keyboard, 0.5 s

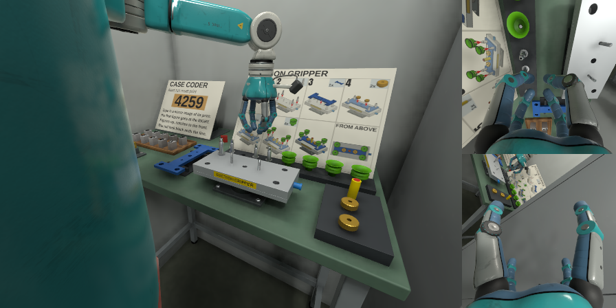R 425 -48 -132, -13 17 98, 97 -20 16, 126, tips 0 -73 123, 72 0 123, 0 72 123, -72 0 123. L 70 133 481, -1 100 -1, 25 -1 -97, 24, tips 0 19 123, 19 0 123, 0 -19 123, -19 0 123. Base. Head 59 23. Camera 252, 0 40 92, 100 0 0

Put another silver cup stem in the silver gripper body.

L> d39 f35 w17
